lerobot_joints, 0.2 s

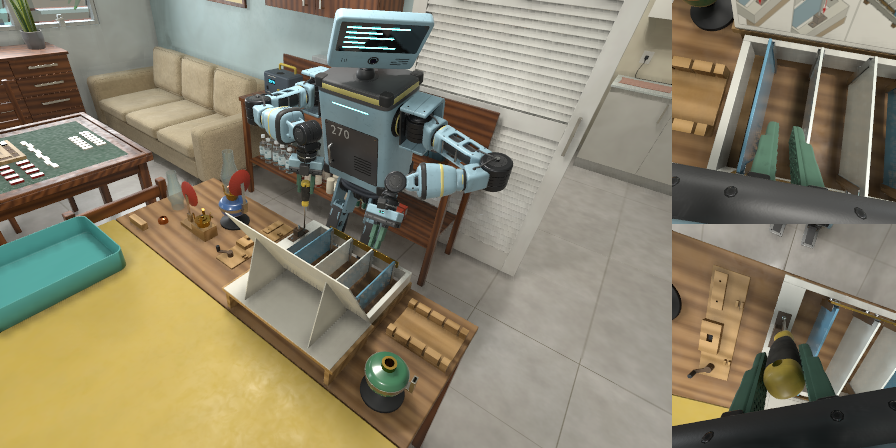R joints 101 3 -85 87 -91 95 -129, 418 59 263, 0 0 -100, -53 85 0, 32. L joints 86 78 -90 133 -135 70 62, 418 363 188, 53 11 -84, 1 -99 -13, 13. Torso joints 502. Base. Camera 1250 805 942, -65 -47 -59, -63 78 7
{"right_j1.pos": 101.1, "right_j2.pos": 3.2, "right_j3.pos": -84.9, "right_j4.pos": 86.6, "right_j5.pos": -90.9, "right_j6.pos": 95.1, "right_j7.pos": -128.6, "right_grip.pos": 29, "left_j1.pos": 85.6, "left_j2.pos": 78.1, "left_j3.pos": -89.8, "left_j4.pos": 132.5, "left_j5.pos": -134.9, "left_j6.pos": 70.3, "left_j7.pos": 62.0, "left_grip.pos": 12, "t1.pos": 501.9, "forward.pos": 0.0, "left.pos": 0.0, "turn_left.pos": 0.0}

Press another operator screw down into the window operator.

{"right_j1.pos": 101.0, "right_j2.pos": 3.3, "right_j3.pos": -84.8, "right_j4.pos": 86.6, "right_j5.pos": -90.9, "right_j6.pos": 95.1, "right_j7.pos": -128.6, "right_grip.pos": 0, "left_j1.pos": 85.6, "left_j2.pos": 78.1, "left_j3.pos": -89.8, "left_j4.pos": 132.5, "left_j5.pos": -134.9, "left_j6.pos": 70.2, "left_j7.pos": 62.0, "left_grip.pos": 12, "t1.pos": 501.9, "forward.pos": 0.0, "left.pos": 0.1, "turn_left.pos": 0.0}
